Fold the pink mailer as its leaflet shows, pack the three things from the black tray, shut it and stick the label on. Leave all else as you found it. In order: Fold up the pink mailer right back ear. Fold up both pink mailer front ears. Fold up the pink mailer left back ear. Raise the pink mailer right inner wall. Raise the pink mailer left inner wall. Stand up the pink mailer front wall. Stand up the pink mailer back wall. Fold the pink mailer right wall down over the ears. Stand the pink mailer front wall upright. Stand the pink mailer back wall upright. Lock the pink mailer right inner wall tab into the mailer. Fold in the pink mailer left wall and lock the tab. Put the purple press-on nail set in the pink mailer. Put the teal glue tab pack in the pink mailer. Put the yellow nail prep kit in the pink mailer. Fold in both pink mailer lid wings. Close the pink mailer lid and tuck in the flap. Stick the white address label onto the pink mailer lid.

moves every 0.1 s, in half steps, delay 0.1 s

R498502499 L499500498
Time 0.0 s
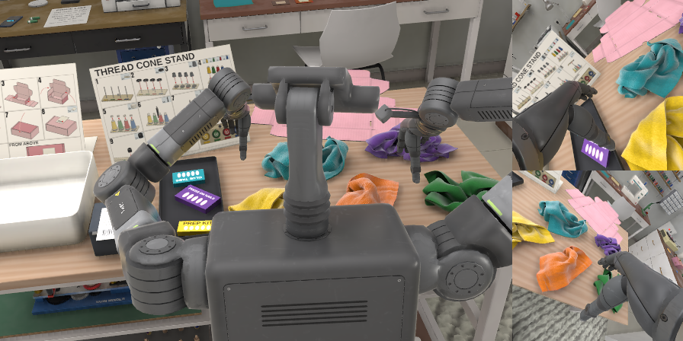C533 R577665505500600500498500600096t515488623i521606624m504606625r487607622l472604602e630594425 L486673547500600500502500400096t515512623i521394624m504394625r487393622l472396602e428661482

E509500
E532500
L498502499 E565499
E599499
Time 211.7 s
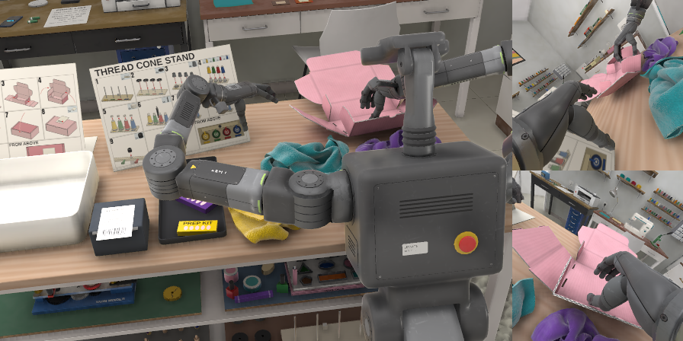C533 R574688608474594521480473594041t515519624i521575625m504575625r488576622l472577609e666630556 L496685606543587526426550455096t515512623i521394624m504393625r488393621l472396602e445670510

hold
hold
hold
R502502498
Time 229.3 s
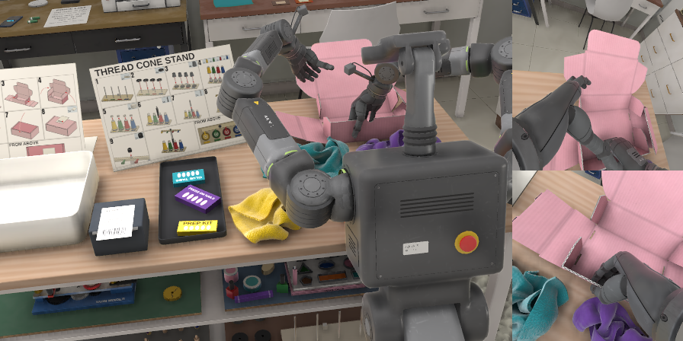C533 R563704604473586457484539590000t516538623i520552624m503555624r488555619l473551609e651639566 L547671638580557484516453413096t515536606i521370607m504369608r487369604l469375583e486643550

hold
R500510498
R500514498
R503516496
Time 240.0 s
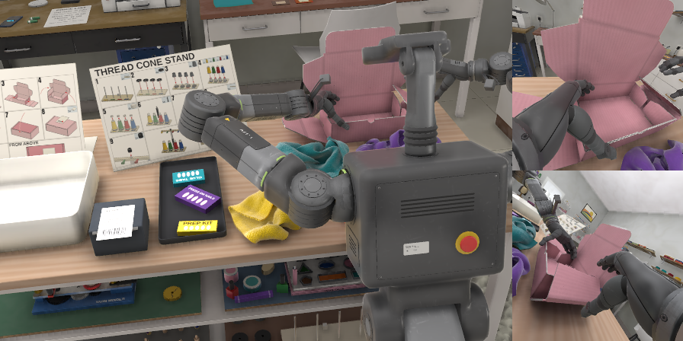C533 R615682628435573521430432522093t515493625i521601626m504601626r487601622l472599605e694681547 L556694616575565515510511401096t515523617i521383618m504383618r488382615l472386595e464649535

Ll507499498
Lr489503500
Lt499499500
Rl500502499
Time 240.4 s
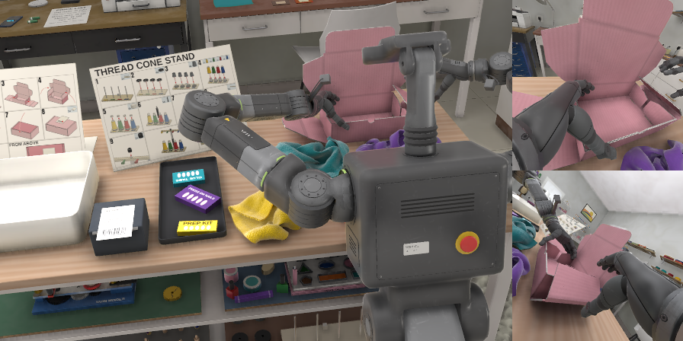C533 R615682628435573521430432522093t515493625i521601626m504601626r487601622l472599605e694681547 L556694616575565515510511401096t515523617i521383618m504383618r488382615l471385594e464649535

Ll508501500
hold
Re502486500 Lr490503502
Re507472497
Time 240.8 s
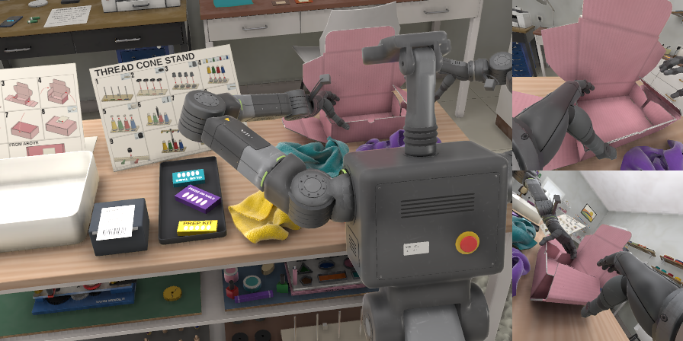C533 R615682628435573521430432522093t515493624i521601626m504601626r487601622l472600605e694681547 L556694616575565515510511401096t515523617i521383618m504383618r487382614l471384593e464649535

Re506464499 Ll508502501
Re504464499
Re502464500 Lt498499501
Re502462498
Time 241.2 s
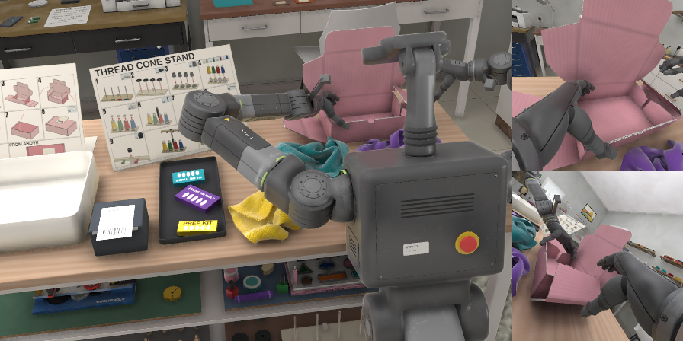C533 R615682628435573521430432522093t515493624i521601626m504601626r487601622l472600604e695676546 L556694616575565515510511401096t515523616i521383618m504383618r488382615l471385594e464649535

Re503464496
Ll508502501
Lt499498501
hold
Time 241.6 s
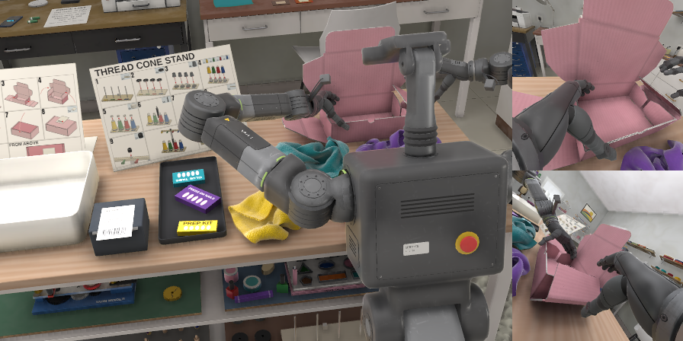C533 R615682628435573521430432523093t515493624i521601626m504601626r487601622l472600604e696670546 L556694616575565515510511401096t515524617i521383618m504383618r488382615l471385594e464649535

hold
Lr489503501l508502501
R498506500 Lt500497501
R494522499500496502500
R489538496501492504500 Ll507502500
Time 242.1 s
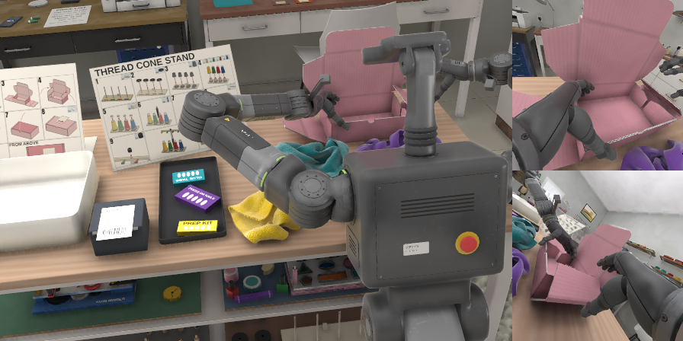C533 R615682628435573521430432523093t515493624i521601626m504601626r487601622l472600604e696670546 L556694616575565515510511401096t515524617i521383618m504383618r488382615l471385595e464649535

R483548495501488504500
R479544494500486502500 Lt499498501
R472528495498484498500e476526524 Ll508504502
R466512494499482494500e469522529 Ll507503502
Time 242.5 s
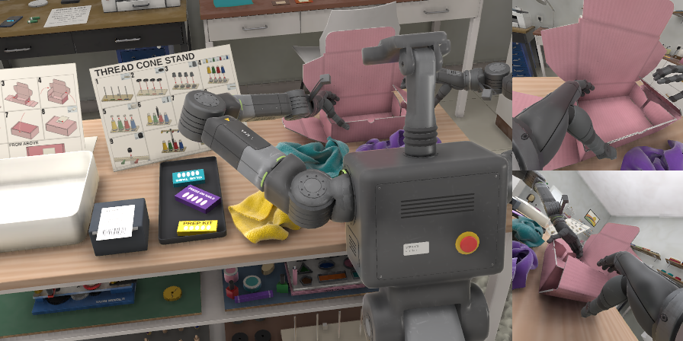C533 R613690627432572517430430517093t515493624i521601626m504601626r487601622l472600604e694675548 L556694616575565515510511401096t515523617i521383618m504383618r487383615l471385594e464649535

R465502492499482492500e468512531 Lr489502501
R465500492500482490500t500502500i500498500m500498500r500497500l500499501e466504531 Ll507504502
R469502493498482487500t500504501m500499500e467504529 Ll507502501
R471502491498484487500t500514503i499493502m500497500r500495500l500497502e467502529
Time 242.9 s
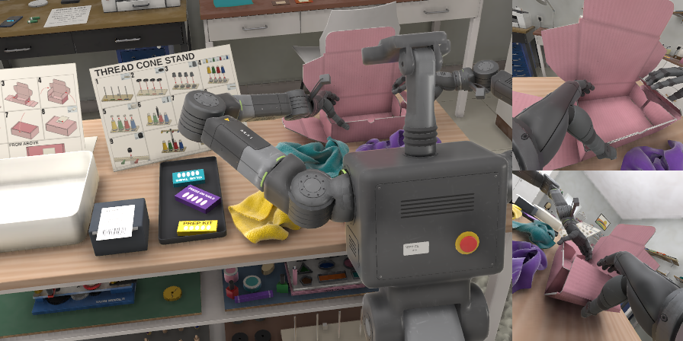C533 R606691626434575508426434509092t515493625i521601626m504601626r487601622l472600605e688678554 L556694616575565515510511401096t515523617i521383618m504383618r488382615l471386595e464649535

R475504492498486486500t501528502i499487502m500493500e469500525 Lt499499501l507503502
R477502494500488486500t501529501i499486502m500493500 Ll507503502
R477504494500488486500t501520500i500491501 Lr489502500
R475502494500486488500t501514498i500494500m500495500r500498500l500499500 Ll506501501
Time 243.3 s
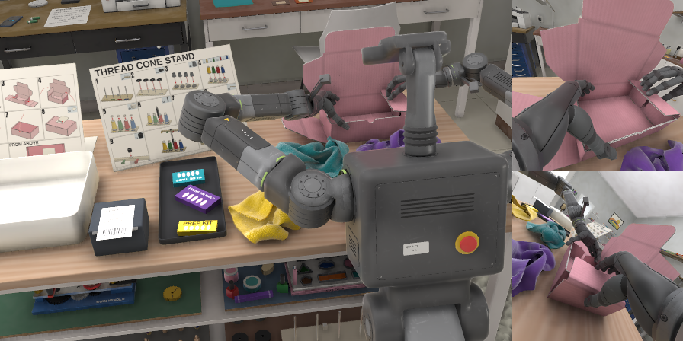C533 R602692625440580502420440502068t515510627i520591628m504596626r487596622l473596606e682678558 L556694616575565515510511401096t515524617i521383618m504383618r487382615l471386595e464649535

R475504492500486488500t500507498i500497499m500497500r500496500l500498501
R477504492500488488500t500499499i500501499m500499500 Ll506502501
R483504493t500495499i500505499r500495500l499499501 Lt500497501
R489500496t500492499i501506499r500495500l500498501
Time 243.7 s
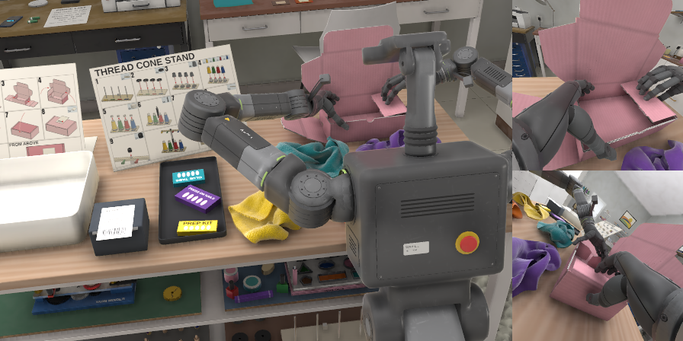C533 R598692623449586496414449494054t515517626i520583627m504590626r487593622l473593608e677676562 L556694616575565515510511401096t514524617i521383618m504383618r487382615l471386595e464648535

Rl500497501
Rt501498499m500499500r500497500l500497501 Ll505502500
R498502498500500500500i500500499r500498500 Ll505501500
Rt501495499i500505499r500501500l500501500
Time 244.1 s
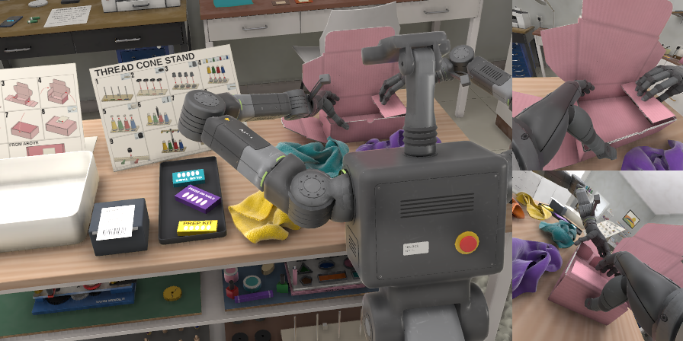C533 R597692623450586496414450493066t515509625i521589626m504591626r487588622l472589609e676675563 L556694616575565515510511401096t515523617i521383618m504383618r487382615l471386595e464648535

R500504498501500496500i500500499m500498499r500501500
R498506500502500490500t500499500i500502500m500499500r500499500l500501500 Ll505500499
R498508500503500484500t500502500i500496500m500496500l500498500 Lr490502501l504500499
R496508497501500482500t500502500i500499500m500499500r500496500l500497500 Ll504499498
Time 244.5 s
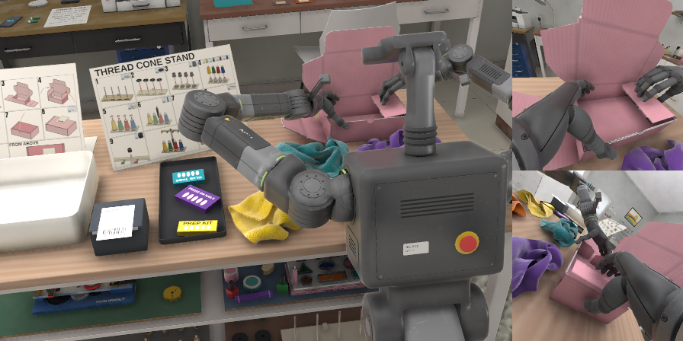C533 R597693623454588496412453493069t515505624i521590626m504589625r487588622l472590609e676675563 L556694616575565515510511401096t515523617i521383618m504383618r487382615l471386595e464648535

R499508496501500482500t500512500i500494500m500497500l500497500
R498508498501500484500t500502500i500499500m500497500l500498500 Ll504498497
R498510498501500482500t500504500i500496500m500495500r500496500l500496500 Lr490503501l503498497
R498514498502500478500t500498500i500496500m500495500r500496500l500496500 Ll503497496
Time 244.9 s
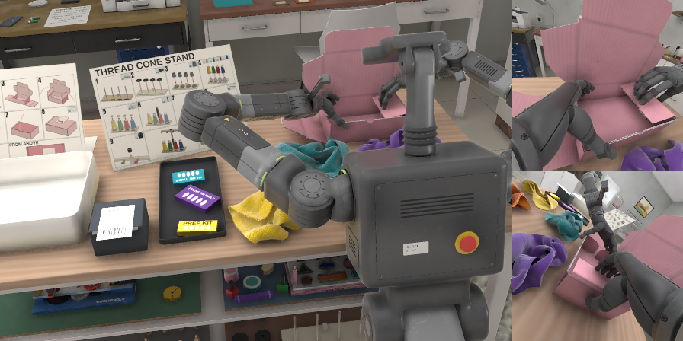C533 R597695623464593497407464493059t515511625i521586626m504585625r487584622l473586609e675672564 L556694616575565515510511401096t515523617i521383618m504383618r487382615l471386595e464648535

R498518498502500474500m500495500r500495500l500495500 Ll503497496
R498518500502500474500i500496500m500495500 Lt499498500l502496495
R500514500501500482500i500495500 Ll502496495
R500508500502500490500t500506500i500498500m500498500r500497500l500497500 Ll502496495
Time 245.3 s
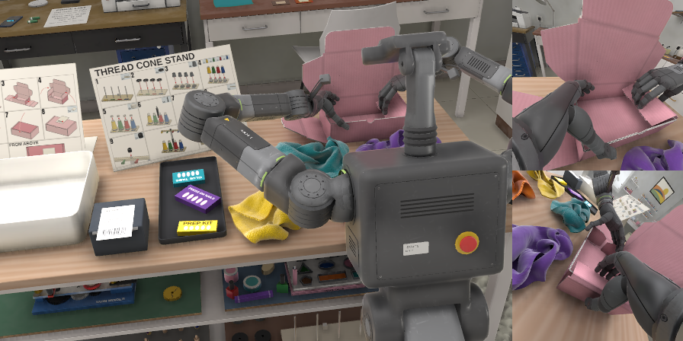C533 R597697623480598498402480492056t515510625i521581626m504580625r487579622l472581609e672668565 L556694616575565515510511401096t515523617i521383618m504383618r486382615l470384593e464648535

Rt500507500i500498500 Ll503496495
Lt499500501r492503502l503496495
Lt500500501l503496495
Rt500507499i500496499m500495499r500496500l500497500 Lr493504502
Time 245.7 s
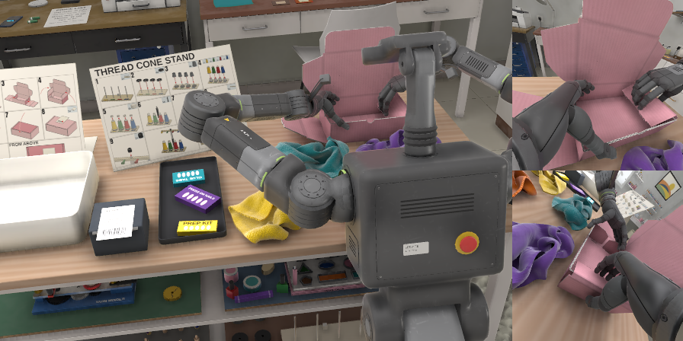C533 R598698623483598499402482492050t515514625i521579626m504580625r487577622l472578609e671667565 L556694616575565515510511401096t515523617i521383618m504383618r486381615l469383592e464649535

R502506498 Lt499499501
R505512497501500496500l500497500 Lt499498501r494505502l503497496
R507518497501498494500t500506499i500497500m500495500l500497500
R506520499499496492500i500497500m500495500 Ll503497496
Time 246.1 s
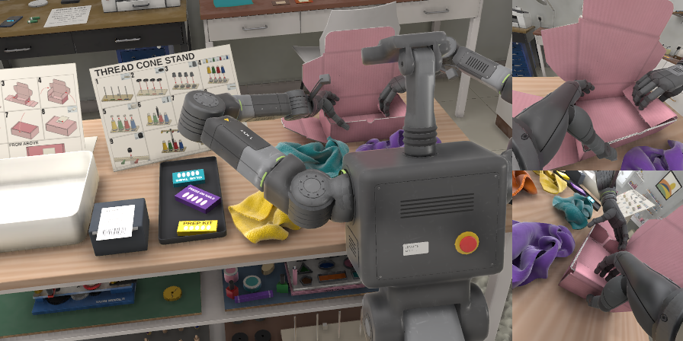C533 R598699623484599499402484492045t515517624i521577625m504578625r487575622l472575609e672667565 L556694616575565515510511401096t516525616i521383618m504383618r486382615l470382591e464649535

R506524501499496492500i500496500m500494500r500497499 Lr494504502
R508528503499496494500t500504500m500495500r500498499 Lt498497501r495504502
R511530504499496496500 Ll503498497
R513532506499496496500i500497500r500499500 Lt498497501
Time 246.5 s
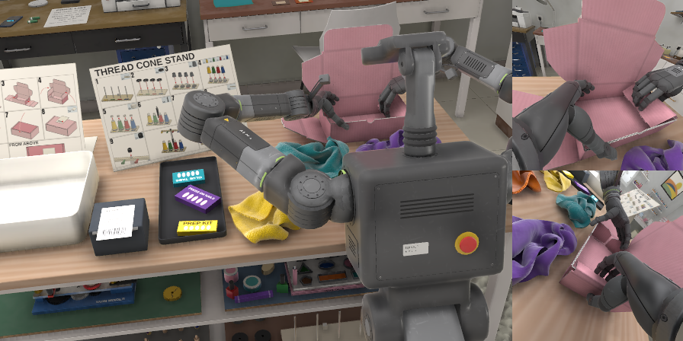C533 R598699623485599499402485489043t515519624i521577625m504578625r487574621l472573609e671667566 L555694616575564515510511401096t516524617i521383618m504383618r486382615l470381591e464649535

R513532506 Lr495504502
R513534504497498495500r500499500 Lr496504502l503499498
R513534504497500495500r500499500 Ll503499498
R515534505496500497500
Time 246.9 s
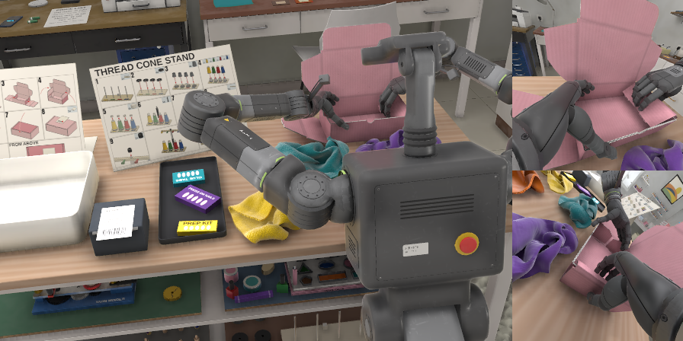C533 R599700623484599499402484487043t515521624i521578625m504579625r487575621l472573609e670668566 L555694616575564515510511401096t516523617i521383618m504383618r487382615l471381591e464649535

R518534503498502500500r500499500 Lr495504501l503499498
R518534503497502504500r500499500
R520534503497502506500r500499500
R522534504496502511500r500499500
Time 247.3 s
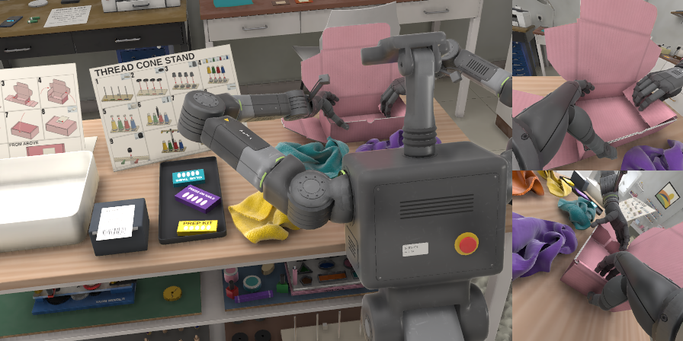C533 R599700623478597498403478487043t515522624i521580625m504580625r487576621l472573609e671670566 L555694616575564515510510401096t516523617i521383618m504383618r487383615l471382591e464648535

R526534504495502517500r500499500 Lr495502501l502499498
R526532504494502523500r500499500 Ll502499499
R526528504494502523500r500499500 Lt497498500l502500499
R522526504495502519500r500499500e512522492
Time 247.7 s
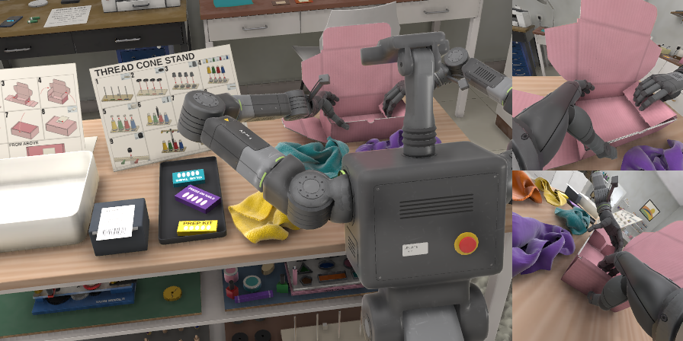C533 R601702624462592496409462487045t515522624i521583625m504583626r487580622l472574609e674676564 L556694616575564514510510401096t516523617i521383618m504383618r488383615l471381591e464648535

R518522503496502511500 Lr495501501l502500499
R514520502497502491500i500490499r501499500l500499500 Lt498499500
R510518502500502474500t500502499i500489499 Ll502501500
R506518501502502462500t500503499m500489498 Lr494501502l502501501
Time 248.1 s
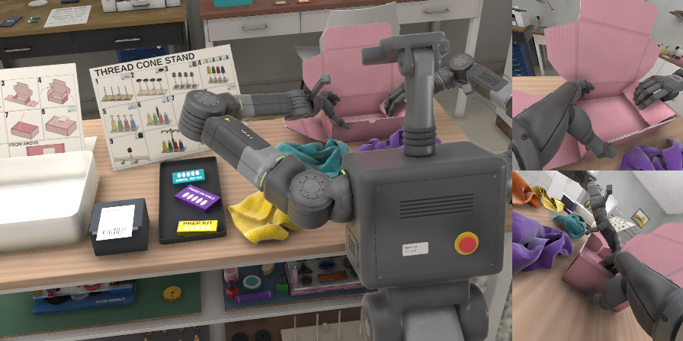C533 R601702624457590495411457487046t515522624i521583625m504583626r487582622l472576609e675679563 L556694616575564514509510401096t517522616i521383618m504383618r488382615l471381590e464648536

R504520499503502460500t500504499i499488499 Lt499500501l503502502
R502524500503502458500 Lt500500501l503502503
R504528501503502460500t500498501i500491500m500491499l500499500 Lt501500500
R506530501i500492500 Lt502500500r494503501
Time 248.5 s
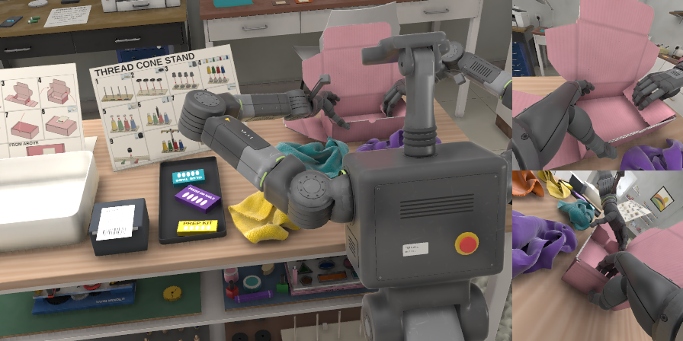C533 R601701624478598498403478487041t515525623i521581625m504582625r488581622l472574609e672672565 L556694616575564514509511401096t517523617i521383618m504383618r488381615l471382591e464648536

R510532502499502484500 Lr494504501l504504504
Rr500499500l500499500 Lt501500500
R512534502500500490500 Lt501500500r494503500l504505504
hold
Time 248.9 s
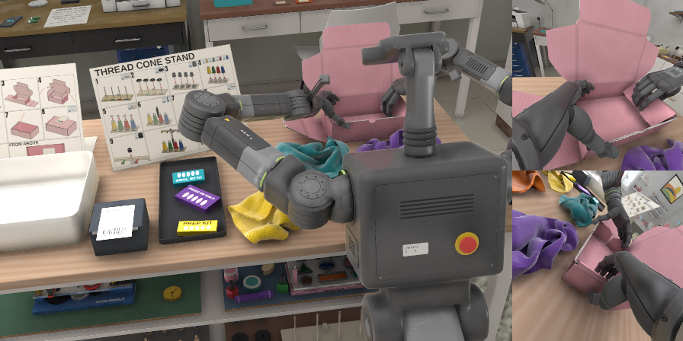C533 R601701624484599499402484487043t515523624i521580625m504581625r488580622l472574609e671669566 L556694616575564514510511401096t519523616i521383618m504383618r488383616l472384593e464648535

Rl500499500 Lr494501500
Lt497500500
Lt496500500r493499500l503504503
Lt496500500
Lt497500500r493498499
Lt498500500
Ll502503502
Lr492498499
hold
Ll501502501
Lt498500501r492498499
Ll500501500
Lt496500500r492498499
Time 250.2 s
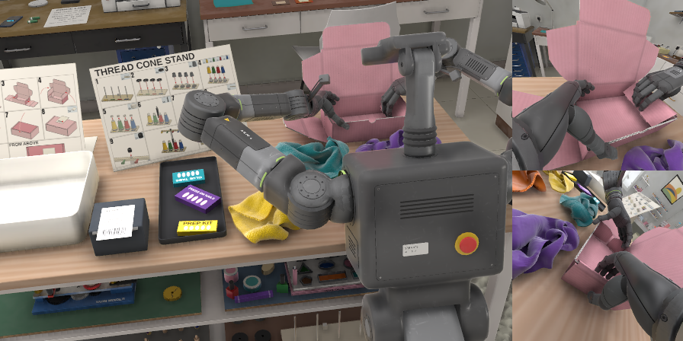C533 R601701624484599499402484487043t515523624i521580625m504581625r488580622l472573609e670669566 L555694616575564515510511401096t517524617i521383618m504383618r488383615l472384594e464648535

Lr492498499l500500499
Lt497499500l500500499
Ll500500499
Ll500500499
Ll500500499
R514534502498502498500 Ll499499499
R521534506496500510500e511514494
R525532506494500521500 Lr493499500l499499499
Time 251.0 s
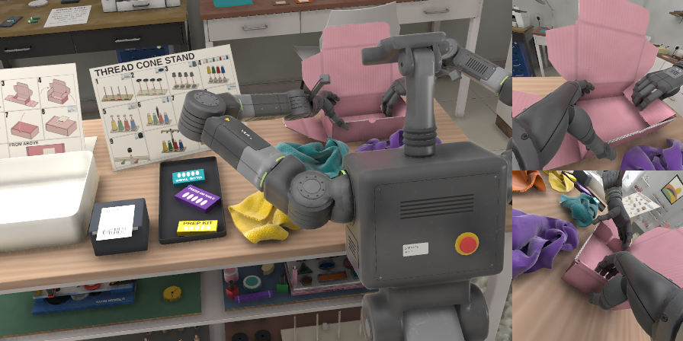C533 R601701624483599499402483487043t515523624i521580625m504581625r488580622l472573609e671670566 L556694616575564514509511401096t515524617i521383618m504383618r487381615l471383592e464648536

R527530507493500527500 Ll500499499
R526528504493502529500r500499500 Lr493500500
R524526504495502530500l500499500 Ll500499498
R520522503497502518500r500499500l500499500 Lt499498501r493501500
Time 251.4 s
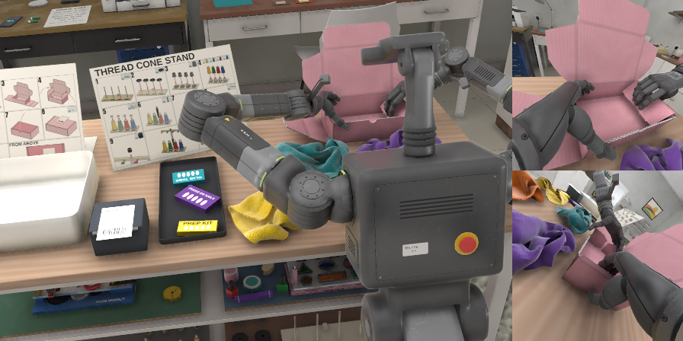C533 R602702624463593495408463486045t515523624i521583625m504583626r488582622l472575609e673676565 L556694616575564514509511401096t515524617i521383618m504383618r487381615l470382592e464648536

R514518502499504496500t500501500i500490500m501490499
R508514501500504476500t500502499i500489499m501489498l501498500 Lr493501500
R504516501504502464500t501504499i500488499
R502518500505502460500t501504499i499487499l500498500e486456510
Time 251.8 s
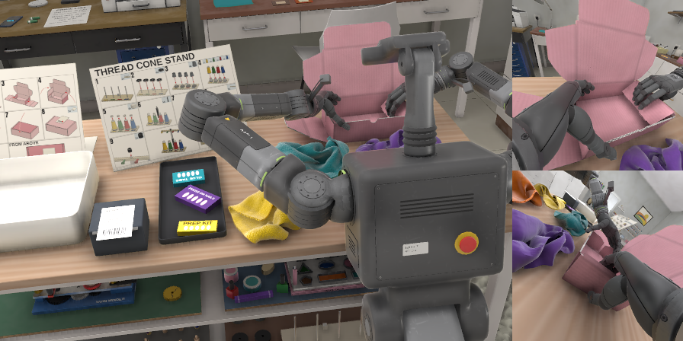C533 R603703624460592495409460487045t515523624i521583626m504583626r488582622l472577609e674677564 L556694616575564514509511401096t515524617i521383618m504383618r487381615l470383592e464648536

R500522498503502456500t500504499m500489498 Lt499498500
R502526498502502462500r500498500l500499500
R504528501500500474500t500498501i500491500m500491500 Lr494501501l500498498
R508530501t500496501i500494500m500493500 Lt500499500
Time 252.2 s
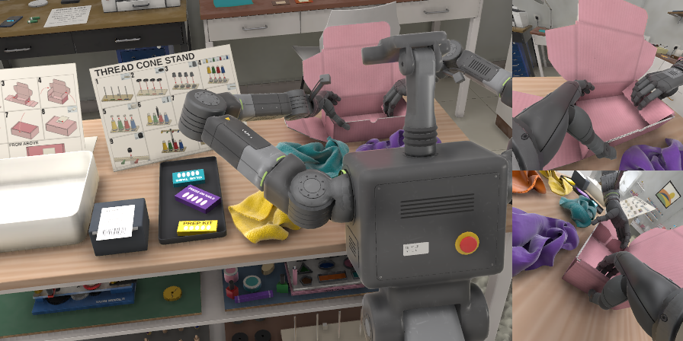C533 R602702624482598498403482486039t516526623i521580625m504580625r488581622l472575609e671669566 L556694615575564514509511401096t515523617i521383618m504383618r487381614l470383592e464648536

Ri500494500r500499500 Lt499499500l501498498
R510532502499502492500 Lr494502501l501499498
Lt499500500
Rr500499500 Lt501501500l501500499
Lt502501500l501500499
Lr493502501
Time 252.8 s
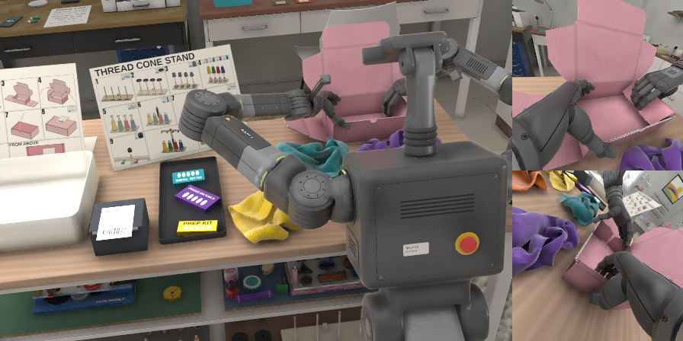C533 R602702624484599499402484486042t515523624i521579625m504580625r488579622l473574609e670669566 L556694616575564514509511401096t518523616i521383618m504383618r488382615l472383592e464648536

Rr500499500 Lt501500500r493502501l500499498
hold
R512530500499500496500 Lt498500500
R516528501497500508500r500499500 Lt497500500r493502500
R520528501495502519500 Ll499498498
R522526504493502527500 Lt500500501
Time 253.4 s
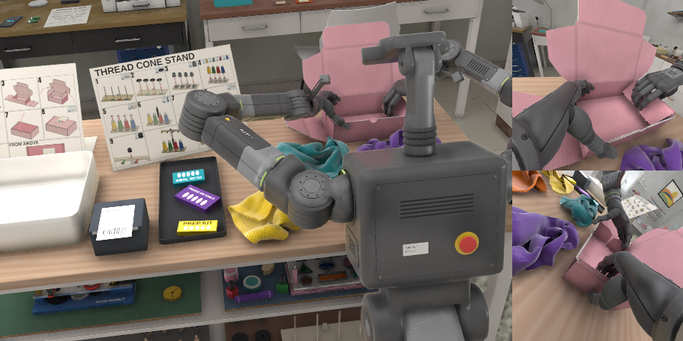C533 R602702624479598498403478486042t515523624i521580625m503580625r488579622l473574609e671670566 L556694616575564514508511401096t517523616i521383618m504383618r488383615l471383592e464648536

R522524504495502530500 Ll499498497
R520522501495502532500r500499499 Lt499500500
R518520501496502524500t500501500 Lt497499500l500499498
R514516502498502502500t500502500i500491500m501491499l500499500e504498499 Lr492500500
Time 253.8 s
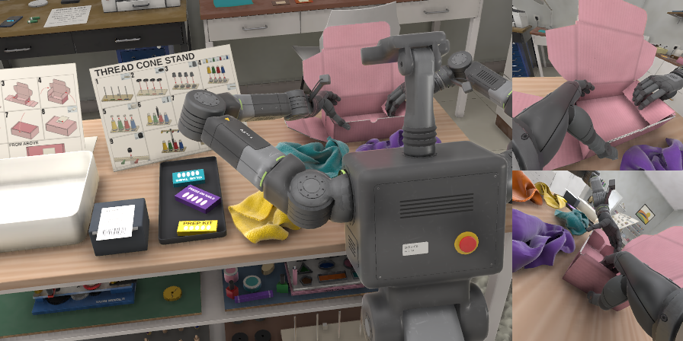C533 R602703624457590494411457487044t515523624i521582625m503582626r488581622l473576609e674678564 L556694616575564514508511401096t517524617i521383618m504383618r488383615l471382592e464648536

R508512501501502480500t500503499i500490499r500499500
R504510501504502466500t500504499i500489499m501490498 Lt498499501
R500514498504502462500t500504499i500488499 Lt498499501l499498497
R498518498505502458500t500504499m500489498r500498500
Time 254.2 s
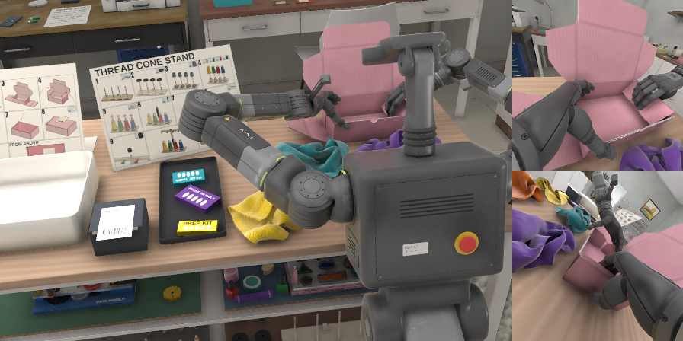C533 R602703624467594496407467487040t516526623i521581625m504582626r488581622l473576609e674675564 L556694616575564514508511401096t515524617i521383618m504383618r488383615l471383592e464648536

R500520498503500460500i499488499l500499500 Lt498499500r492500501
R502524498501500472500t500504499m500491499r500498500 Ll500498497
R506526501r500498500l500499500
hold
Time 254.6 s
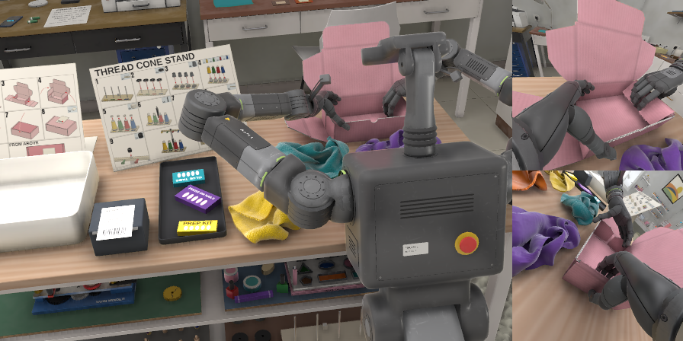C533 R602702624485599498402484486037t515526623i521578625m504578625r488579622l473575609e670669566 L556694616575564513508511401096t515524617i521383618m504383618r487381615l471382592e464648536

Rr500498500 Ll500498497
Rl500499500
R512524500500500502500r500498500 Lt499498500r493502500
R516524501497500516500
R520522501496502526500r500498500l500499500 Lt500498501
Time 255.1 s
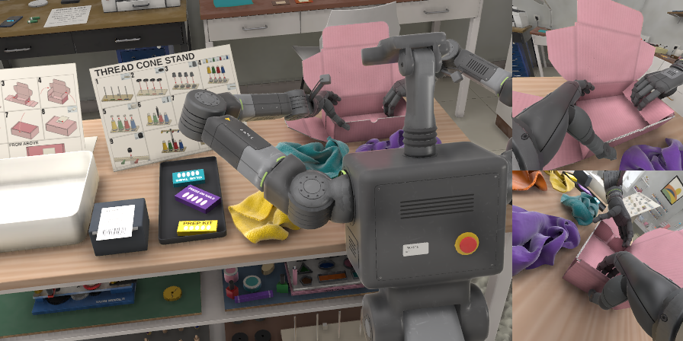C533 R602702624481598498403481486036t515527623i521578625m504578625r488577622l473573609e671670566 L556694616575564513508511401096t515523616i521383618m504383618r487382615l471382591e464648536

R520522503493502529500e516532491 Lt500499501r493502501
R518520503495502532500m500492499e516530489 Lt500499501
R518518501495502532500t501503500i500489499r500497499
R516516501497502516500t501504499m500490498
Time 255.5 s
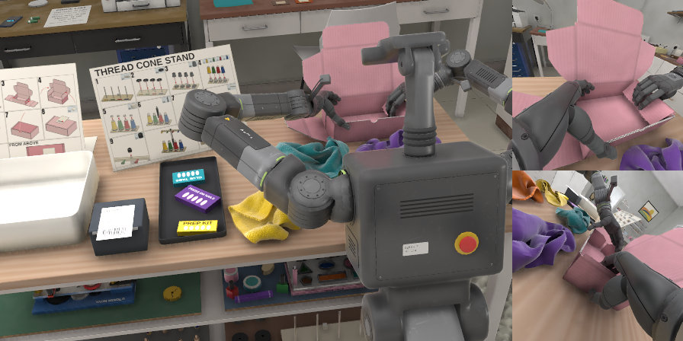C533 R603704624460592495409460487037t515528622i521579625m504580626r488579622l473574609e674676564 L556694616575564513508511401096t516523617i521383618m504383618r488382615l471382591e464648535

R510512502499502492500t501506499i500487498
R504508501503502472500i500486498 Lt500499500r493501500
R502510500504502464500t501507499 Lt501499500
R500512500505502460500t501509498i500486498m501489498
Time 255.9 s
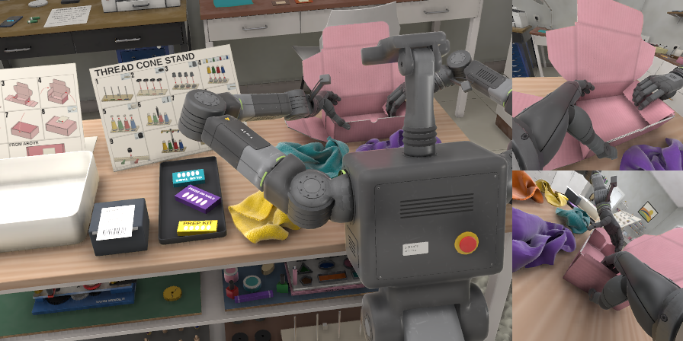C533 R602703624465594495407465487036t516528623i521579625m503579626r488578621l473574609e674676564 L556694616575564513508511401096t517523616i521383618m504383618r488382615l471382591e464648535

R498516500505502458500t501510497i499486498l500498500 Lt502500500
R500518500504502466500t501511497i499486498r500497500
Rt501512496m500491498 Lt502501500
Rt501515495i500489498m500491498r500497500l500499500 Lr493501501
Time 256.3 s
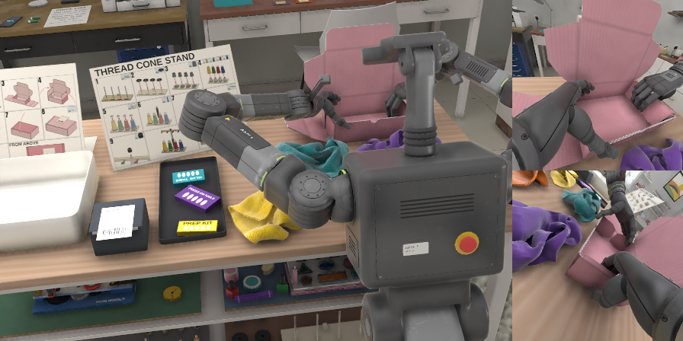C533 R603705625487599498402487487019t516534621i520567624m504570624r488575621l473572609e671670566 L556694616575564514509511401096t519524616i521383618m504383618r488382614l471381591e464648536

Rt500514496i500491499m500492499r500497500
Rt500513496i500491498r500497500 Ll501499498
Rt501513496i500491498m500494500r500497500l499499500 Lr494503502
R496500497t501515494i500490497m500494499r500497500 Lt500498501
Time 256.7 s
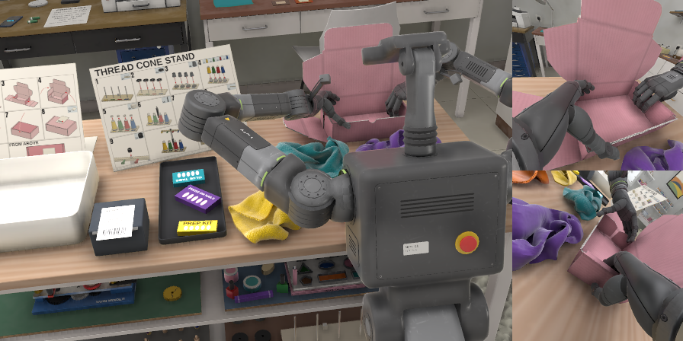C533 R603705625488599499402488487006t516540620i520561623m504562623r488572621l473571609e671670566 L556694616575565514510511401096t520525616i521383618m504383618r487381614l470381590e464648535

Rt501516494m500494499r500497500l500498500 Ll501500499
Rt501518492i500489497m500493498r500497500
R498500498499500508500t501519492i500488497m500493498r500497499l500498500 Lr494504502l502500499
R502500498497500520500t502520491i499487496m500492497r500497499 Lr495504502
R508500501495500532500t502522490i499486495m501491497r500497499l500498500e514524492 Lt500499500
